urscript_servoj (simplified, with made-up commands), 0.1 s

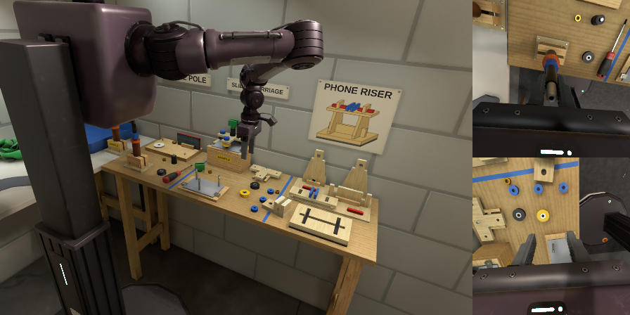R joints 106 64 -127 115 -67 -3 -129, 402 -299 211, 0 0 -100, -100 5 0, 50. L joints 96 63 -109 120 -76 -4 152, 392 257 235, 0 0 -100, 10 -99 0, 18. Torso joints 874. Base. Camera -466 -650 649, 82 37 -44, 44 -90 5
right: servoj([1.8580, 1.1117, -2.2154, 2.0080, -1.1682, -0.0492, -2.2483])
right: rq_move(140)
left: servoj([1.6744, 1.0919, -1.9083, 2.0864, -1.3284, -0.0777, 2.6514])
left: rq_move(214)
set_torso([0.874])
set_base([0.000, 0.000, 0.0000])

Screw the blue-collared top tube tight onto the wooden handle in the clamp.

right: servoj([1.8650, 1.1146, -2.2127, 2.0125, -1.1761, -0.0453, -2.2462])
left: servoj([1.7222, 1.0849, -1.9540, 2.0898, -1.3165, -0.0589, 2.3311])
left: rq_move(255)
set_torso([0.871])
set_base([0.000, 0.000, -0.0003])
